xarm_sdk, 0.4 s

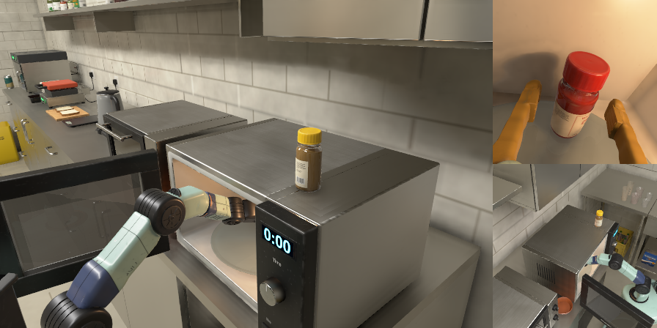R 482 -388 1000, 53 -80 -28, -83 -55 0, 80. Camera -350 -340 1468, 92 12 -37, 12 -99 -3
arm.set_servo_cartesian([482.0, -387.8, 1000.5, -179.9, -74.0, -56.6])
arm.set_gripper_position(683)

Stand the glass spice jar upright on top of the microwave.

arm.set_servo_cartesian([486.0, -394.3, 1000.4, -179.8, -74.1, -56.5])
arm.set_gripper_position(343)
